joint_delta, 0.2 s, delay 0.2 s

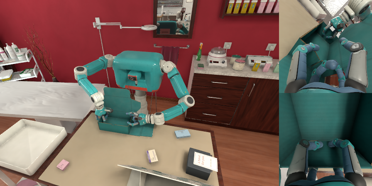R joints 88 38 -89 84 -86 75 -79, 504 -132 42, -1 -1 -100, 77 -63 -1, 11, tips 0 -18 118, 19 0 119, 0 7 119, -6 0 120. L joints 34 41 -36 93 -59 48 -72, 481 86 86, 11 -97 -21, 3 -21 98, 24, tips 0 54 123, 30 0 121, 0 17 79, -36 0 123. Torso joints 397. Base. Camera 1163 422 817, -78 -29 -56, -32 95 -4

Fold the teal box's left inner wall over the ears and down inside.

R493496501494500492495489t500515491i473500482m500470473r532500470 L495496497493497503492499t500499500i498500500m500501500r500500500 B500500500
